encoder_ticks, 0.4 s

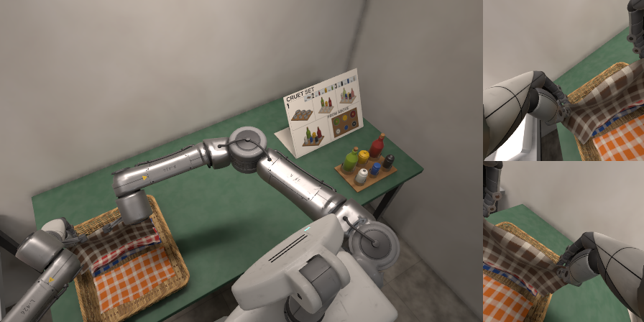R joints 99 8 -76 72 -123 83 -94, 603 226 256, 5 -1 -100, 100 0 5, 0, tips 18 46 133, 25 62 136, 7 61 135, -11 56 131. L joints 54 94 -65 124 54 -49 62, 605 427 257, 5 0 -100, -100 0 -5, 0, tips 18 -46 132, 25 -61 135, 6 -59 134, -11 -55 132. Torso joints 762. Base. Camera -24 173 1165, 55 -30 -78, -50 -87 -1
3178,2138,1178,2864,650,2998,983,0,18,46,133,25,62,136,7,61,135,-11,56,131,2665,3119,1310,3464,2661,1488,2756,0,18,-46,132,25,-61,135,6,-59,134,-11,-55,132,762,0,0,2048

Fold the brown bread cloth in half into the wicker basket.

3179,2132,1178,2857,650,2998,981,0,19,57,128,23,52,132,6,57,133,-11,56,131,2663,3122,1309,3462,2662,1494,2753,0,19,-58,128,23,-50,132,6,-56,134,-11,-56,132,762,0,0,2048
